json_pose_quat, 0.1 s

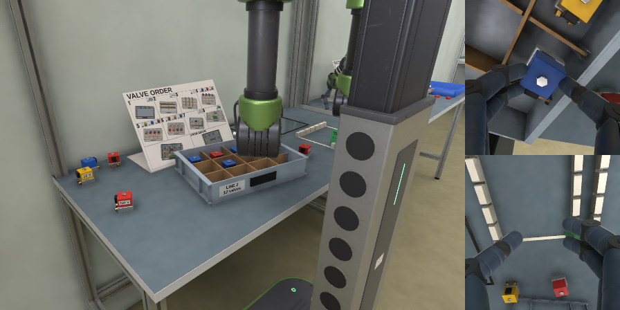R 287 -513 151, 0 0 -100, -100 0 0, 44, tips 0 -31 146, 12 30 147, -12 30 147. L 302 -103 97, -1 -5 -100, 23 -97 5, 34, tips 0 26 145, 12 -24 146, -12 -26 146. Base. Camera -367 733 512, 66 -63 -41, -69 -73 1
{"right": {"position": [0.287, -0.513, 0.151], "rotation": [0.001, 0.707, -0.707, -0.001], "gripper": 0.044, "thumb": [0.000, -0.031, 0.146], "index": [0.012, 0.030, 0.147], "middle": [-0.012, 0.030, 0.147]}, "left": {"position": [0.302, -0.103, 0.097], "rotation": [0.024, 0.993, 0.114, -0.006], "gripper": 0.034, "thumb": [0.000, 0.026, 0.145], "index": [0.012, -0.024, 0.146], "middle": [-0.012, -0.026, 0.146]}, "base": [0.000, 0.000, 0.000]}

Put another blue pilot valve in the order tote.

{"right": {"rotation": [0.001, 0.707, -0.707, 0.000], "gripper": 0.043, "thumb": [0.000, -0.030, 0.146], "middle": [-0.012, 0.029, 0.147]}, "left": {"position": [0.302, -0.103, 0.071], "rotation": [0.025, 0.993, 0.114, -0.005], "gripper": 0.019, "thumb": [0.000, 0.011, 0.140], "index": [0.012, -0.010, 0.142], "middle": [-0.012, -0.014, 0.143]}}
